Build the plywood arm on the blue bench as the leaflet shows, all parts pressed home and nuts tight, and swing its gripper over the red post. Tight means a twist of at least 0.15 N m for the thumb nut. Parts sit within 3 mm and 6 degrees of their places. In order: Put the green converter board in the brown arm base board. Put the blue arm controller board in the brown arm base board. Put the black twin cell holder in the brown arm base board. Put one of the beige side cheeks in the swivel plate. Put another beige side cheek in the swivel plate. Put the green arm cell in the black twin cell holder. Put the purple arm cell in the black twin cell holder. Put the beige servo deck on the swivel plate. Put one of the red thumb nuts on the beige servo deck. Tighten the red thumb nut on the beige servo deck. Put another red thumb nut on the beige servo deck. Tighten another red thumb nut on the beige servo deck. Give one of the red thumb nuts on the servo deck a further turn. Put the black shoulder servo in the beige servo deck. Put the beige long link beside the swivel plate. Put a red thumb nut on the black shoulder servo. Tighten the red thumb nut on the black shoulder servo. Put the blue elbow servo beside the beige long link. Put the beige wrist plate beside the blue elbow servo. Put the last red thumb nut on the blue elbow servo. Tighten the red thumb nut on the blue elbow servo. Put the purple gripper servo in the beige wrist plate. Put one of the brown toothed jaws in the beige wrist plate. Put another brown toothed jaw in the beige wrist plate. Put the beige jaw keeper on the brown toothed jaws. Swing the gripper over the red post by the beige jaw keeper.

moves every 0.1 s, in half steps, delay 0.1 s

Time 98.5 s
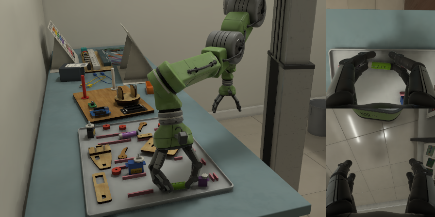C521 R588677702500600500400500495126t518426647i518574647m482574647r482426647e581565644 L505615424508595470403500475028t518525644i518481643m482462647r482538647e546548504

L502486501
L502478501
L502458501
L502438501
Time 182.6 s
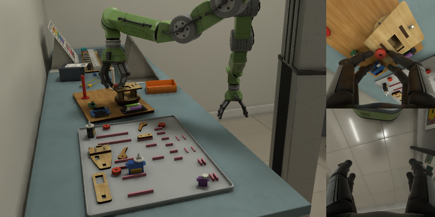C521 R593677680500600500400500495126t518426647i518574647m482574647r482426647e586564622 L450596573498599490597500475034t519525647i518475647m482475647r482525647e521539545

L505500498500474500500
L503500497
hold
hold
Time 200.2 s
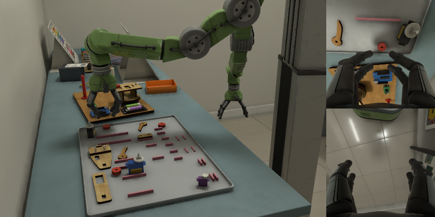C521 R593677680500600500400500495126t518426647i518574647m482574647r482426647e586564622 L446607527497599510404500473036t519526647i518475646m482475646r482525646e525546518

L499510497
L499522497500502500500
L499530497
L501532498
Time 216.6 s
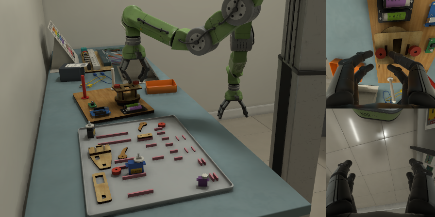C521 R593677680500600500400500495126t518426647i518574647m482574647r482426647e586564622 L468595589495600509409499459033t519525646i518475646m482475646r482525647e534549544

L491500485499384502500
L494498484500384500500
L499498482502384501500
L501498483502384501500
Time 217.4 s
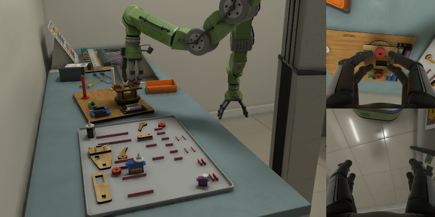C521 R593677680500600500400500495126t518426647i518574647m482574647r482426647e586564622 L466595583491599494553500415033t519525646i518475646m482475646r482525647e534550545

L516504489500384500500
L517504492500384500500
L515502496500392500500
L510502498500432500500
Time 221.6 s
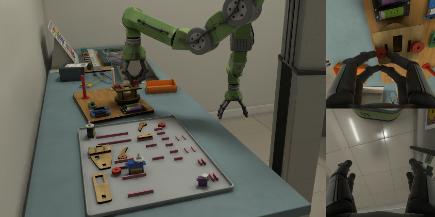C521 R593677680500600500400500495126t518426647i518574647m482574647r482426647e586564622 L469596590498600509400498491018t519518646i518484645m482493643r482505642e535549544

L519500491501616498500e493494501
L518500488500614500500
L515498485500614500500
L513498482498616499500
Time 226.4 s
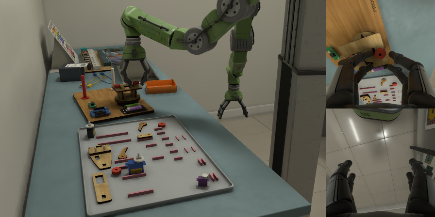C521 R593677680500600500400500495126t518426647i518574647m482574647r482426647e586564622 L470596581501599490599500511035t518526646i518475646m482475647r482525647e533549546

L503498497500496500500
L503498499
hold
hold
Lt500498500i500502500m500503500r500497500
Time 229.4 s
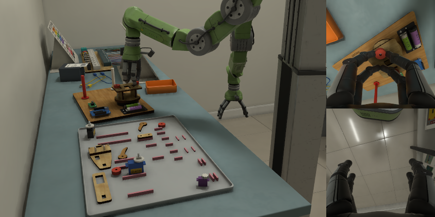C521 R593677680500600500400500495126t518426647i518574647m482574647r482426647e586564622 L465596587490600502470499405019t519517647i518482647m482493643r482506643e535550544

L516498509500616500500t500492497i500511496r500500499
L516500507500616500500t500491497i500512496m500501500e497502497
L517500506500616500500t500489496i501513495m500503499r500498500e495500498
L519498502501616498500i501514495m500504499r500497499e495496498
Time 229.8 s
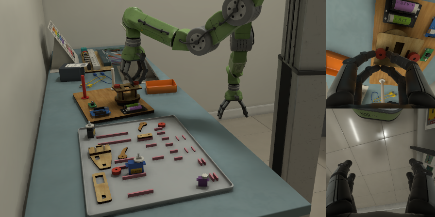C521 R593677680500600500400500495126t518426647i518574647m482574647r482426647e586565622 L468596590495600508408499460019t519517647i518482647m482492643r482507643e535550544

L519498497501616498500t499489496i501514495e494492499
L518500495500616500500i501513495m500502499e495494502
L517500490500616500500t499490496i501513495m500501499r500498499
L516500488500616500500t500491497i501512496r500499500
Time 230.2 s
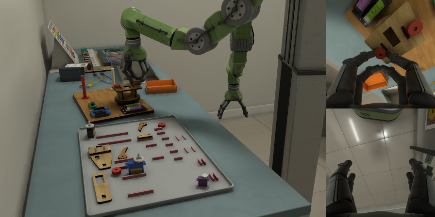C521 R593677680500600500400500495126t518426647i518574647m482574647r482426647e586564622 L471596590503600509409499542019t519517647i518482646m482493643r482507643e534549544

L513500486500616500500i501511496m500501500
L510498483500616500500i501512496m500501500
L508498482501616498500i501512496
L504500482498616499500
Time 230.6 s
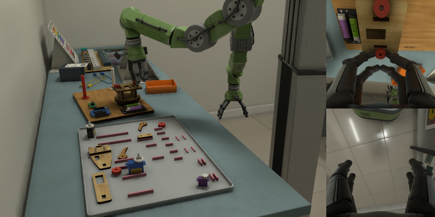C521 R593677680500600500400500495126t518426647i518574647m482574647r482426647e586564622 L474596587508600503472499596019t519517647i518482646m482492643r482507643e533546544

L499500482500618500500t499492497i501511496m500501500r500499500
L497500483500618500500i501511496m500499500r500501500
L494498484500608500500t499493497i501511496
L496498489500568500500i502510497m500499500
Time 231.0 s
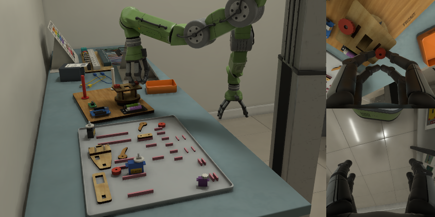C521 R593677680500600500400500495126t518426647i518574647m482574647r482426647e586564622 L473596583508600495554500584019t519516647i518482646m482492643r482507643e533543545

L500500496500526500500i502511496
Lt500491496i502513495m500502499r500498499
Lt500490496i502515494m500504498r500496498
L502498496500500500500t500492497i501512496r500497499
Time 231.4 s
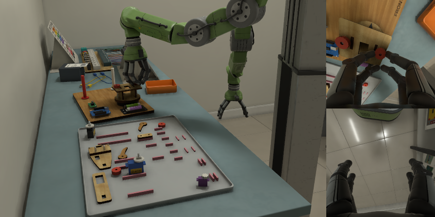C521 R593677680500600500400500495126t518426647i518574647m482574647r482426647e586564622 L473596582506600493577500564019t518516646i518482646m482492643r482507643e533542545

Lt500498499i500504499m500501500r500499500
L503500499502498501500t500501500i500499500m500498501r500502501
L503500499t500501500i500498500m500497501r500503501
L503498499500496500500t500502500i500498500m500497500r500503500
L503494499500476500500t500503500i500498500m500496500r500504500
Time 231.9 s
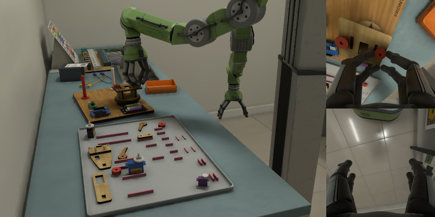C521 R593677680500600500400500495126t518426647i518574647m482574647r482426647e586564622 L473597582506600493576500565022t518518646i518480647m482491643r482508643e533542545

L505490504500450500500t500506500i500495500m500492501r500509501
L507492508500420500500t500506500i500494500m500489502r500512502
L508496512500398500500i500497500m500489503r500512503
L506500511500386500500m500492502
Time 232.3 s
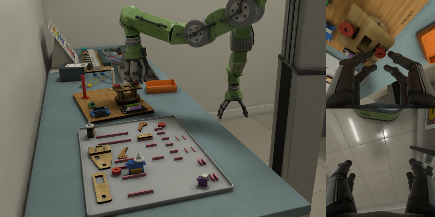C521 R593677680500600500400500495126t518426647i518574647m482574647r482426647e586564622 L474595584509600496541500591033t518524647i518475647m482482645r482518645e533543545

L502498514500384500500m500495501r500505501
L501498513500384500500
L496498514502384501500r500502500
L493498510502384501500m500499500
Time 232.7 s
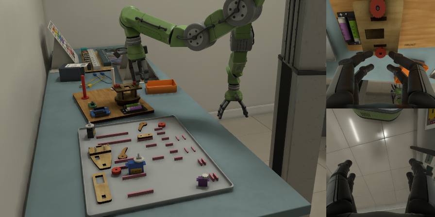C521 R593677680500600500400500495126t518426647i518574647m482574647r482426647e586564622 L474595588508600504459500591034t518525646i518475647m482476646r482524646e533546545

L490500509500384500500
L489500506500384500500
L488498503500384500500
L487498501500384500500
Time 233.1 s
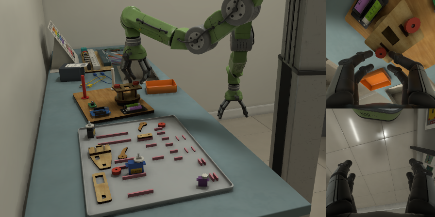C521 R593677680500600500400500495126t518426647i518574647m482574647r482426647e586564622 L471595590502600509404499529034t518525646i518475647m482475646r482525646e534548544

L486498498502384501500
L487498494501384503500
L489498491500384500500
L488498488500384500500
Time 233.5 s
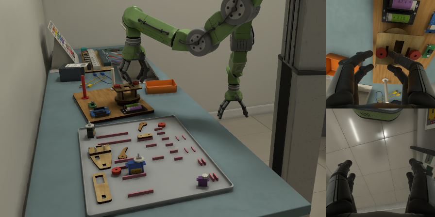C521 R593677680500600500400500495126t518426647i518574647m482574647r482426647e586564622 L467595589494599508415499448034t518525646i518475647m482475646r482525646e535550544

L491500485500384500500
L495500482500384500500
L499498482500384500500
L501496483499384502500
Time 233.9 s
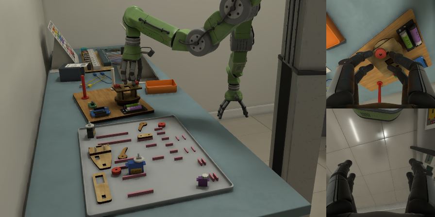C521 R593677680500600500400500495126t518426647i518574647m482574647r482426647e586564622 L465596586490600501483499401034t518525646i518475647m482475646r482525646e535550544

L505498485499384502500
L509500484502384501500
L511500485502384501500
L513500486500384500500
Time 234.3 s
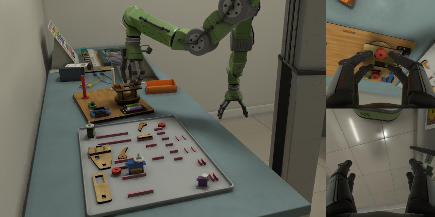C521 R593677680500600500400500495126t518426647i518574647m482574647r482426647e586564622 L466595583492599493563500423034t518525646i518475647m482475646r482525646e534550545

L516502489500384500500
L517504492500386500500
L517502497500394500500
L512500499500432500500
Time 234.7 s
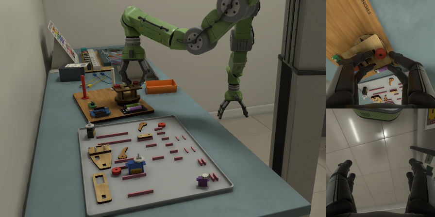C521 R593677680500600500400500495126t518426647i518574647m482574647r482426647e586564622 L469596581500599490600500496034t518525646i518475647m482475646r482525646e533549546

L505500498500474500500
hold
hold
hold
Lt500495500i500506500m500505500r500496500
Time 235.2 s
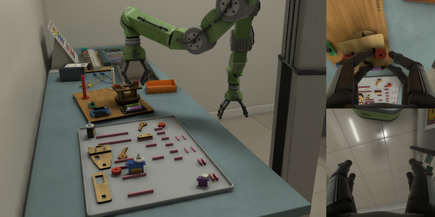C521 R593677680500600500400500495126t518426647i518574647m482574647r482426647e586564622 L470596581502599490599500516034t518525646i518475647m482475646r482525646e532549546

Lt500490500i500510500m500510500r500490500
Lt500497499i500505499m500504499r500496499
Lt500499500i500501500m500500501r500500501
Lm500503501r500497501
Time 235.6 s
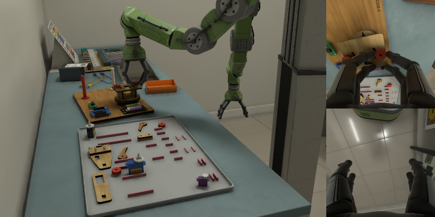C521 R593677680500600500400500495126t518426647i518574647m482574647r482426647e586564622 L470596581502599490599500516023t518520646i518480647m482482646r482519646e532549546

Lt500496499i500506498m500504499r500496499
Lt500491497i500514495m500513495r500487495
Lt500486495i500521492m500518492r500482492
Li500521492
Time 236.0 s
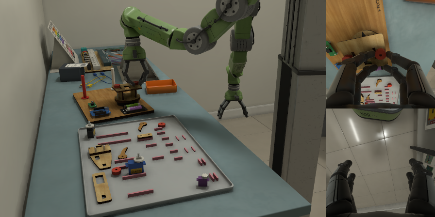C521 R593677680500600500400500495126t518426647i518574647m482574647r482426647e586564622 L470597581502599490599500516020t518518646i518481646m482488644r482512644e532549546

Lt500487495
Lt500487495
Lt500489496i500517494m500504499r500496499
L502498496500512500500t500493498i500511497m500498502r500502502
L497498497500534500500t500495498i500509497m500496502r500504502
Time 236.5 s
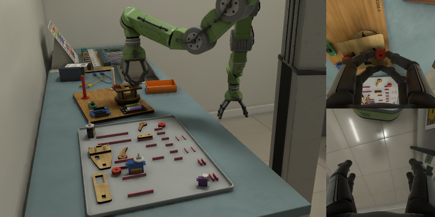C521 R593677680500600500400500495126t518426647i518574647m482574647r482426647e586564622 L470597581502599490599500515019t519517646i518482646m482494642r482507642e532549546

L495498498500564500500i500510497
L489498500500592500500t500494498
L488498501500610500500
L489498504500616500500t500493498i500512496m500502499r500498499
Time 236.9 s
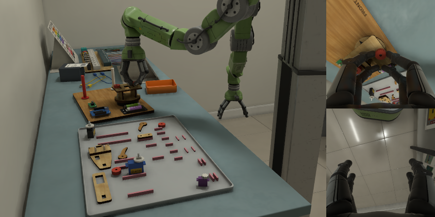C521 R593677680500600500400500495126t518426647i518574647m482574647r482426647e586564622 L468596582497599490593499463020t519518646i518482646m482490644r482510644e533549546

L490498507500616500500t500491497i500514495m500504498r500496498
L493498510500616500500t499490497i500516494m500506498r500494498
L495498511500616500500t499489496i500518493m500506497r500493497
L499498513501616498500t499488495i500520492m500507497r500493497
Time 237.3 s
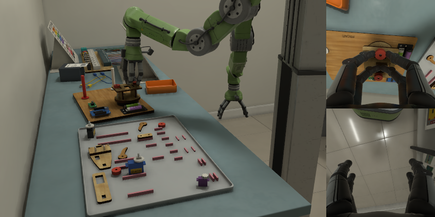C521 R593677680500600500400500495126t518426647i518574647m482574647r482426647e586564622 L466596584490599495533499406019t519517646i518482646m482493642r482507642e535550545

L501498512501616498500t500487495i500521492m500507497r500493497
L503498512500618500500
L508498512500618500500
L511498509500616500500
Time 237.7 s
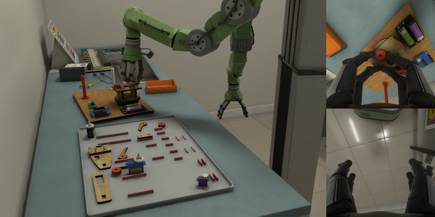C521 R593677680500600500400500495126t518426647i518574647m482574647r482426647e586564622 L466597587491600504450499413019t519517646i518482646m482494642r482506642e535550544

L513498506500616500500e497502497
L515498505500616500500e495500496
L516498503500616500500e495496498
L516498498501616498500e494492499
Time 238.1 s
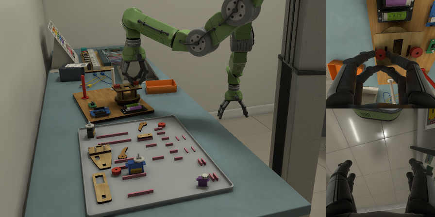C521 R593677680500600500400500495126t518426647i518574647m482574647r482426647e586565621 L469597589497600509402499480019t519517646i518482646m482494642r482506642e535550543

L517498497501618498500e492492503
L517498492500618500500
L516498489500616500500
L512498488500616500500
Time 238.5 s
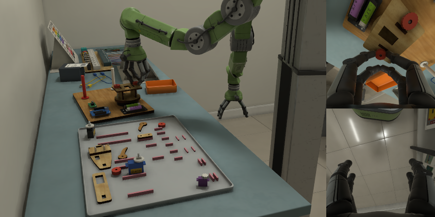C521 R593677680500600500400500495126t518426647i518574647m482574647r482426647e586565622 L472597589505600508421499561019t519517646i518483646m482494642r482506642e533549544

L511498485500616500500
L507498484500616500500
L504500482500618500500
L501500483500618500500
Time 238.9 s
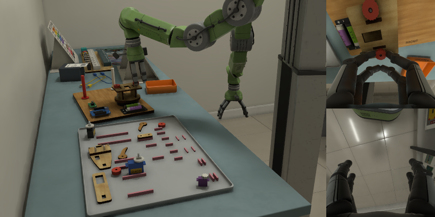C521 R593677680500600500400500495126t518426647i518574647m482574647r482426647e586565622 L473597586509600501493500600019t519517646i518483646m482494642r482506642e533546545

L498498484500616500500
L496498485500616500500t500487495i501519492m500506497
L495500487500592500500
L499498493500546500500
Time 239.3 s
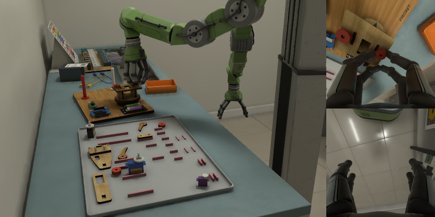C521 R593677680500600500400500495126t518426647i518574647m482574647r482426647e586565622 L472597583507600494570500572019t519517646i518483646m482494642r482506642e533543545

L502498496
hold
L502498496500500500500
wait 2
Lt500493498i500510497m500503499r500497499
L503500499502498501500t500499500i500501500m500501500r500499500
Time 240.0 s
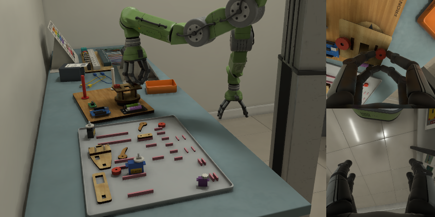C521 R593678680500600500400500495126t518426647i518574647m482574647r482426647e586565622 L472597582506600493577500563019t519517646i518483646m482494642r482506642e533542545

Lt500501500i500499500m500499500r500501500
L503498497500496500500t500502500i500498500m500498500r500502500
L504496500498476499500t500502500i500498500m500498500r500502500
L505492502498450499500t500502500i500498500m500497500r500503500
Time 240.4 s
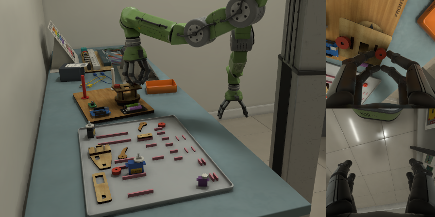C521 R593677680500600500400500495126t518426647i518574647m482574647r482426647e586565622 L472596582507600493575500566024t519520647i518480647m482492643r482508643e533542545

L508492506500420500500t500506500i500494500m500488502r500511502
L509494510500398500500t500504500i500495500m500486503r500513503
L506498511500386500500m500487503r500512503
L502498514500384500500m500492502r500508502
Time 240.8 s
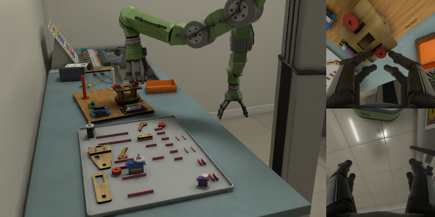C521 R593677680500600500400500495126t518426647i518574647m482574647r482426647e586565622 L474596585510599498522500597033t519525647i518475647m482481645r482518645e532543545

L501500513499384502500r500505501
L496498514501384503500m500498501
L493498510502384501500
L490498509502384501500
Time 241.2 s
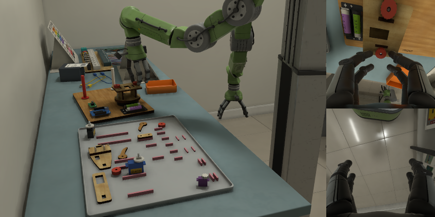C521 R593677680500600500400500495126t518426647i518574647m482574647r482426647e586565622 L473596588507600506441499581034t519525647i518475647m482476646r482524646e533547544

L489498506500384500500m500499500
L487498505500384500500
L487500501500384500500
L486500498500384500500
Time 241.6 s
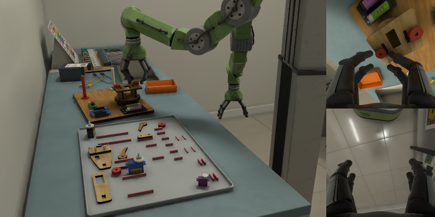C521 R593677680500600500400500495126t518426647i518574647m482574647r482426647e586565622 L470596590500600509400499509034t519525647i518474647m482475647r482524646e534549544

L487498494502384501500
L489496491501384503500
L490498487499384502500
L491498485500382500500
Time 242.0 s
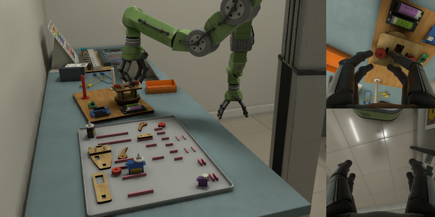C521 R593677680500600500400500495126t518426647i518574647m482574647r482426647e586565622 L467596588492599507427499431034t519525647i518474647m482475647r482524646e535550544

L494500484500384500500
L498500484500384500500
L501498483500384500500
L504498482502384501500
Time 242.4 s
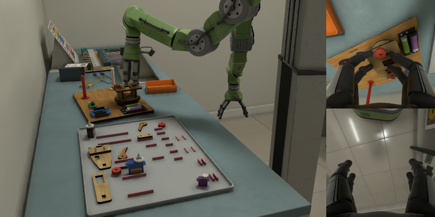C521 R593677680500600500400500495126t518426647i518574647m482574647r482426647e586565622 L465596585490599499504499400034t519525647i518474647m482475647r482524646e535550545

L508498482501384503500
L512498483500384500500
L514500489500384500500
L515502491500384500500
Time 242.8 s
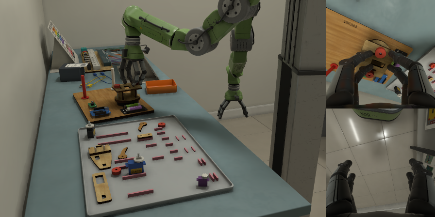C521 R593677680500600500400500495126t518426647i518574647m482574647r482426647e586565622 L467596582494599492578500438034t519525647i518474647m482475647r482524646e534550545

L517504492500384500500
L518504495500392500500
L512502499500432500500
L505500498500474500500
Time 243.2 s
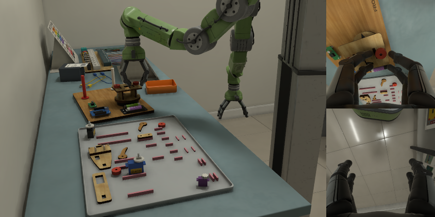C521 R593677680500600500400500495126t518426647i518574647m482574647r482426647e586565622 L470596581501599490599500512034t519525647i518475647m482475647r482524646e533549546

hold
hold
hold
Lt499494500i500506500m500506500r500495501
Lm500510500r500491501
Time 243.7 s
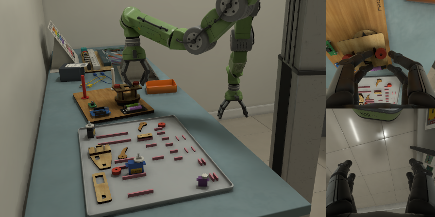C521 R593677680500600500400500495126t518426647i518574647m482574647r482426647e586565622 L470597581502599490599500517034t519525647i518475647m482475647r482524646e532549546

Lt500494500m500505500r500495500
Lt500495500i500506500m500505500r500494500
Lt500499500i500506500m500503500
Lt500494497i500507497m500508497r500492497
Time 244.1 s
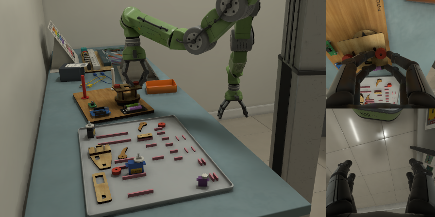C521 R593677680500600500400500495126t518426647i518574647m482574647r482426647e586565622 L470596581502599490599500516022t518519647i518481647m482482647r482517647e532549546

Lt500487494i500516493m500516493r500484493
Lt500483493i500521490m500520491r500479490
Lt500483493i500522490m500516492
Li500522490m500512494r500488494
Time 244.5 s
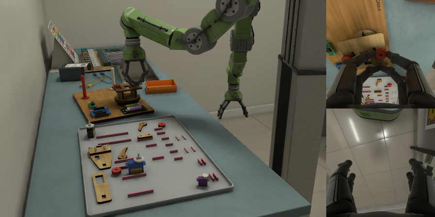C521 R593677680500600500400500495126t518426647i518574647m482574647r482426647e586565622 L470597581502599490599500516018t518517646i518483646m482494642r482505642e532549546

Li500521491m500511495
Lt500485493m500510495r500490495
L499496497500512500500t500485494i500520492m500510496
L496496498500534500500
L492498499502564501500
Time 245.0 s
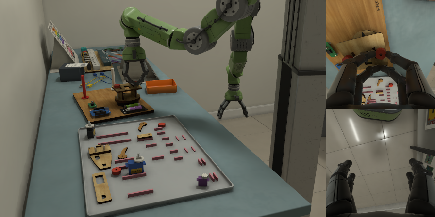C521 R593677680500600500400500495126t518426647i518574647m482574647r482426647e586565622 L470597581502599489599499510018t519517646i518483646m482494642r482505642e532549546

L488498501502594501500t500486494i500519492m500509496r500491496
L488498503500612500500i500518492m500508496r500492496
L488498508500618500500t500487495i500518493
L491498511500620500500
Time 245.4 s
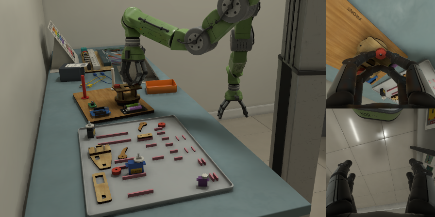C521 R593677680500600500400500495126t518426647i518574647m482574647r482426647e586565622 L467597582495599491583499444018t519517646i518483646m482494642r482505642e533549546

L494498513500620500500
L498498514500620500500
L501498513501618498500
L505498513501618498500i500517493m500507497r500493497
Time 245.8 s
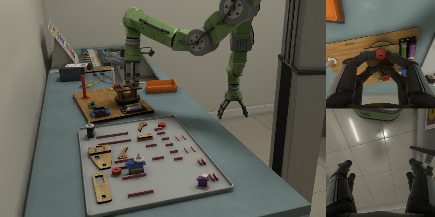C521 R593677680500600500400500495126t518426647i518574647m482574647r482426647e586565622 L465597585490599498509499400018t519517646i518483646m482494642r482505642e535550545

L510498513500618500500
L512498512500620500500t500488495
L516498509500620500500m500506497
L514498504500592500500i500516493r500493497e496504498
